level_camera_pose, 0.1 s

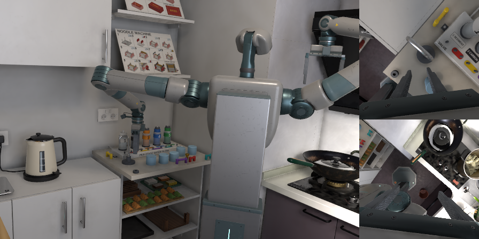R 648 82 1475, 0 100 -1, 94 0 -35, 128. L -218 560 1813, -1 100 0, 2 0 100, 50. Base. Camera 651, 1 19 98, 100 -6 0
R662521619500600499594500465128 L446640703499600500502500600050 B500500500

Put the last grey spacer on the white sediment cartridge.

R662521619500600500594500465128 L448647685500600500502500600050
